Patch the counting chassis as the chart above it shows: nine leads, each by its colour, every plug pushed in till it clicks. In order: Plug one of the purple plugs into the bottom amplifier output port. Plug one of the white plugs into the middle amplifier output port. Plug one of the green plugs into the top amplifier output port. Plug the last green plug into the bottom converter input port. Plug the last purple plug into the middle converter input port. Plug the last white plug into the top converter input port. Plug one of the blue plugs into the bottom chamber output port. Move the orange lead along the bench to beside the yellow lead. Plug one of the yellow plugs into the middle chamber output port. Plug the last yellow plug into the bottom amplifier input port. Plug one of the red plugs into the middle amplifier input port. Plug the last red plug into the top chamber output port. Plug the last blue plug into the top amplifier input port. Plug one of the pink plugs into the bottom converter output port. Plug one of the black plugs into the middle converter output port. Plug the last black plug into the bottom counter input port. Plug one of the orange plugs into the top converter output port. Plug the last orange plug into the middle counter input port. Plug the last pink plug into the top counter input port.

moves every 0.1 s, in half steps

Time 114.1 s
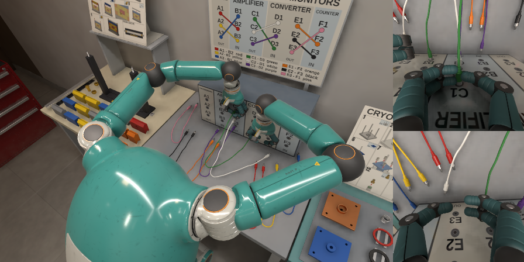C547 R550693407507599511418500557019t500482629i512517630m488517630e577627334 L522678436507599509419500559004t500512629i512491630m488491630e446627446

L501500504t500505501i500493501m500493500
L500498500t500506501i500493501m500493501
L496494495t500505501i500494501
R496498501 L489480493t500503500m500497500
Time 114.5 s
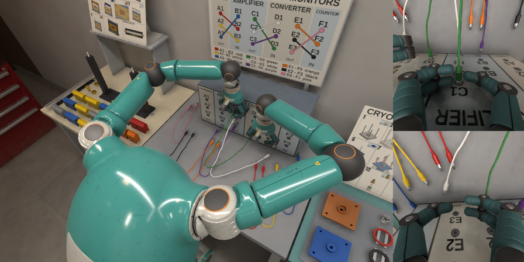C547 R550693407507599510418500557019t500482629i512517630m488517630e577627334 L522677436507599510419500559017t500518630i512483631m488484631e446627446

R489496506 L479470496500498500500t500501500i500499500m500499500
R468490518 L463472512499496498500
R451486529 L449482526497496497500
R444486533 L442510534497496497500
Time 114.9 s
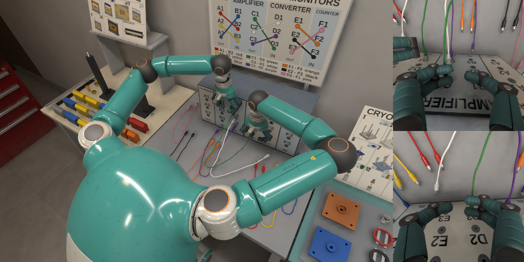C547 R543691412507599511418500557019t500482629i512517630m488517630e575627340 L513672439509599509418502557018t500518630i512483631m488483631e438625449

R447486530 L447540536499496498500e439520529
R462490523 L463572527499496498500e454530522
R476494515 L477592519
R483496508 L483598511
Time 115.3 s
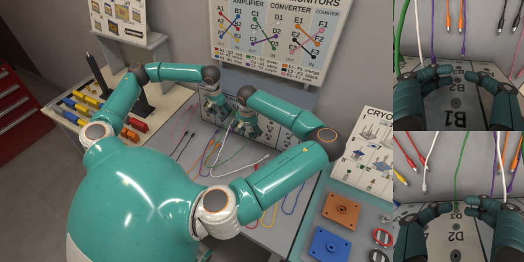C547 R535689416507599510418500557019t500482629i512517630m488517630e572627348 L506686444510599509416503555018t500518630i512483631m488483631e428631454

R486496509 L488592510
R491496508 L491570508500498500500
R494498505 L495546504
L498522501
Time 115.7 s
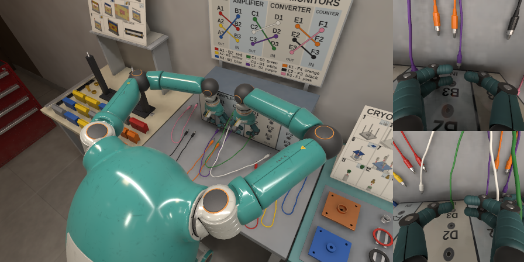C547 R533689418507599511418500557019t500482629i512517630m488517630e571626350 L504702446509599508416503554018t500518630i512483631m488483631e426640456

hold
hold
hold
L499508498
L498518494500502500500
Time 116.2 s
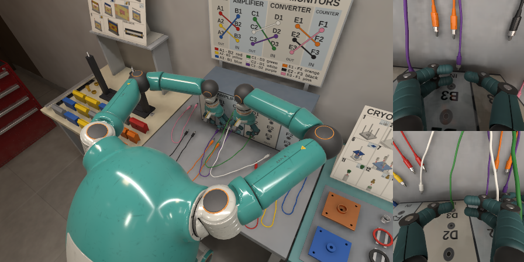C547 R533689418507599511418500557019t500482629i512517630m488517630e570626350 L503704445509599509416503554018t500518630i512483631m488483631e426641456

L498532491
L498542491500502500500e500516500
L498544494500502500500e500516500
L499536498500502500500
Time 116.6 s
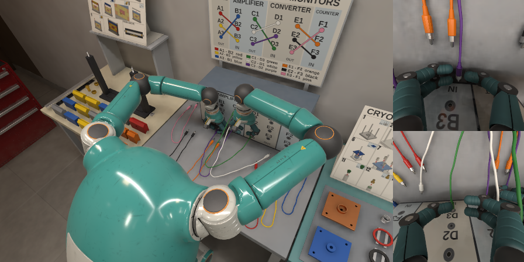C547 R533689418507599511418500557019t500482629i512517630m488517630e571627350 L503712444509599508417503556018t500518630i512483631m488483631e426644456

L499526498
L502516499
L500508500
hold
Lt500495500i500504500m500504500
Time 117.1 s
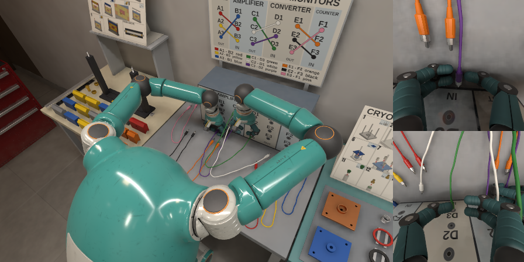C547 R533689418507599511418500557019t500482629i512517630m488517630e571627350 L503715444509599508417503556018t500518630i512483630m488483631e426647456

L500502500t500494500i500505500m500505500
Lm500505500
L500502500t500496500i500504501m500505500
Lt500497500i500504501m500505500
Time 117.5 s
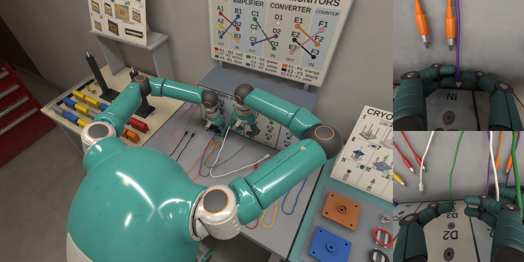C547 R533689418507599511418500557019t500482629i512517630m488517630e571627350 L503716444509599508417503556008t500513630i512488630m488488631e426647456

Lt500502500i500504501m500500499
Lt500499498i500501499m500502498
Lt500492495i500506497m500508496
Lt500486491i500509494m500512494
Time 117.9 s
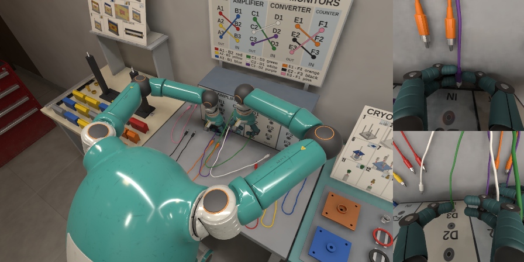C547 R533689418507599511418500557019t500482629i512517630m488517630e571627350 L503716444509599508417503556006t500513629i512490630m488489630e426647456

Lt500486492i500510495m500512494
hold
L500502500
hold
Li500510495
R500500500
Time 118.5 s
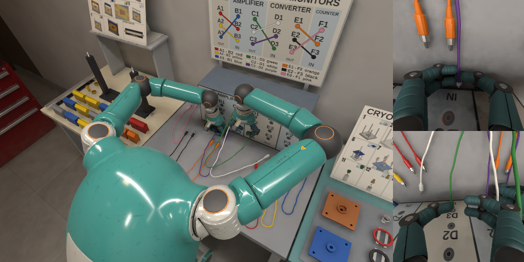C547 R533689418507599511418500557019t500482629i512517630m488517630e571627350 L503716444509599508417503556004t500511629i512491629m488490630e426647456

L500496500
L500488500
L500472500
L500462500
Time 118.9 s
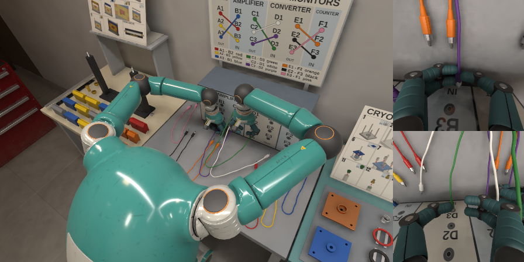C547 R533689418507599511418500557019t500482629i512517630m488517630e571627350 L503712444509599508417503556004t500511629i512491630m488490630e426645456

L502464499
L500476500
L500488500
L500496500
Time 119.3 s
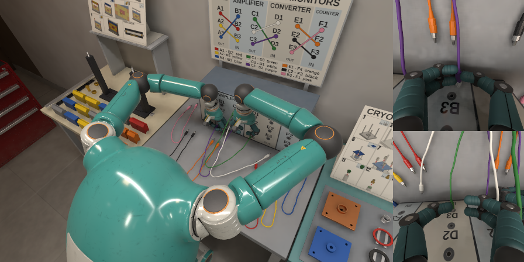C547 R533689418507599511418500557019t500482629i512517630m488517630e571627350 L503707444509599508417503556003t500511629i512491630m488490630e425643456

hold
hold
R502500499 L502484499
R505500496 L503464497
R508500494 L507438497
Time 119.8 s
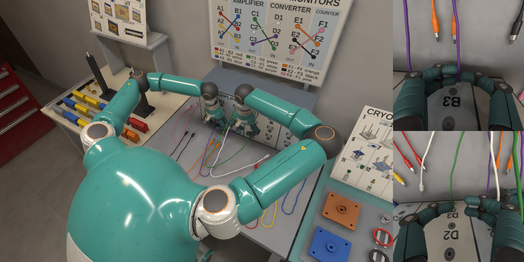C547 R534689417507599511418500557019t500482629i512517630m488517630e571627349 L503703444509599508417503556003t500511629i512491630m488490630e426641456

R509500492 L511418494e509454495
R511500491 L511404491e512446493
R514500491 L514398489e517446489
R521500485 L522406482501502502500e526450484
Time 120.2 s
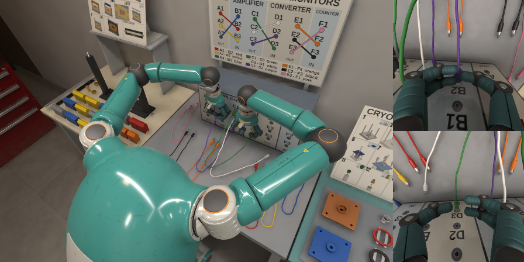C547 R536689416507599511418500557019t500482629i512517630m488517630e572627347 L505686442510599508417503556003t500511629i512491630m488490630e428630454

R532500476 L532422476
R552500463 L549452463500502503500
R569500452e524494434 L568472450500504503500
R580500446497500500500e523490420 L580492443501504502500
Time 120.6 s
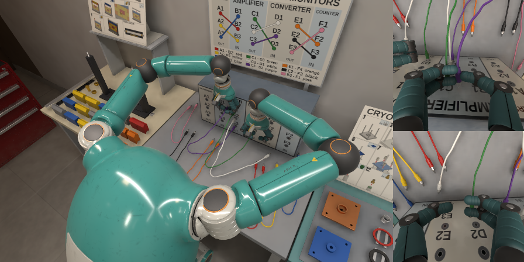C547 R544688409507599511418500557019t500482629i512517630m488517630e576626336 L514672436508599508418502557003t500511629i512491630m488490630e440624448

R581500445e518492421 L581504442503504500500
R571500451 L569528449
R560498459 L558544458501502502500
R544500469 L543568468
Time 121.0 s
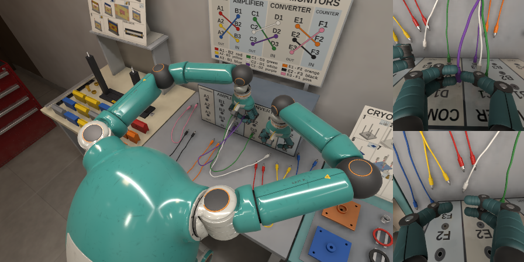C547 R561688398507599510418500557019t500482629i512517630m488517630e579625320 L530675424507599509419501559003t500511629i512491630m488490630e457626437

R532500476 L532576476
R521500485 L521564485
R514500491 L512542490
L506520495
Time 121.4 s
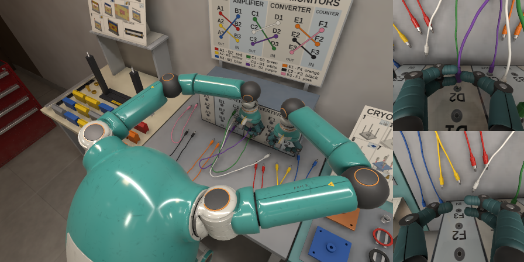C547 R568688393507599509417500556019t500482629i512517630m488517630e580625315 L537690419507599509420500559003t500511629i512491630m488490630e462633434

R502500499
L500500500502502499500
hold
L501500502500500500500
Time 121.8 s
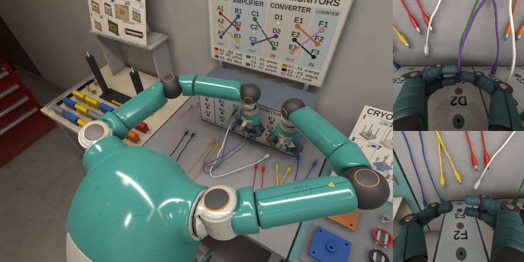C547 R568688393507599509418501557019t500482629i512517630m488517630e580625315 L537691419507599510420500560003t500511629i512491630m488490630e462634434

hold
L500500500
hold
hold
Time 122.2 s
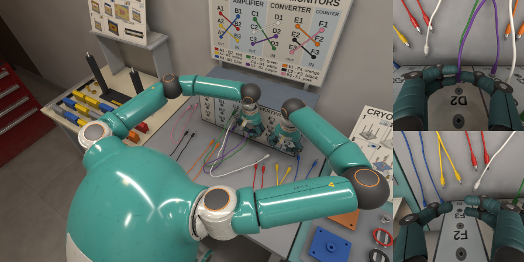C547 R568688393507599509418501557019t500482629i512517630m488517630e580625315 L538691419507599510420500560003t500511629i512491630m488490630e462634434

L501500502
L504500505
L505500506
L506500508
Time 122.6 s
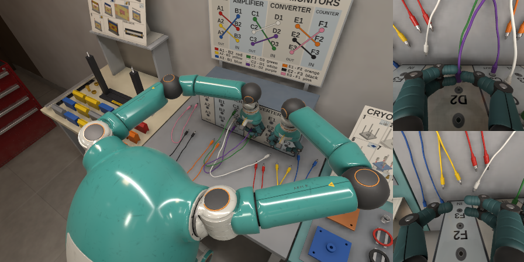C547 R568688393507599509418501557019t500482629i512517630m488517630e580625315 L538691420507599510420500560003t500511629i512491630m488490630e462634433

L507498512
L507498512e505494496
L509500511e502492496
L510500512
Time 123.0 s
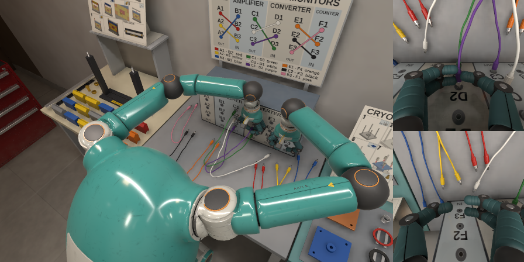C547 R568689393507599509418501557019t500482629i512517630m488517630e580625315 L539691422507599510420500560004t500511629i512491630m488490630e463633432

L510498515
L511500517
L511500517
L509500518
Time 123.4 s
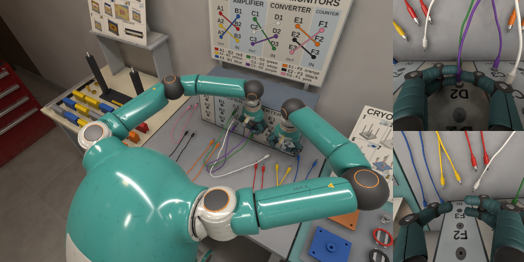C547 R568688393507599509418501557019t500482629i512517630m488517630e580625315 L541691423507599509420500560004t500511629i512491630m488490630e464633432

L509500514
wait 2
Lt500486491m500512494
hold
L506500511t500491494i500506497m500508496
L505500509t500499498i500499499m500500499
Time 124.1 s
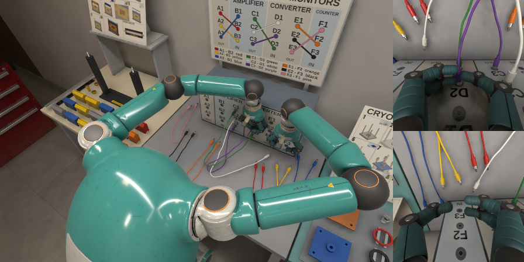C547 R568688393507599509418501557019t500482629i512517630m488517630e580625315 L541691424507599509420500560004t500512629i512491630m488490630e464633432

L503500507t500505500i500494501m500494500
L501500504t500506500i500493500m500493500
L497500497t500506501i500493501m500493501
L495494491
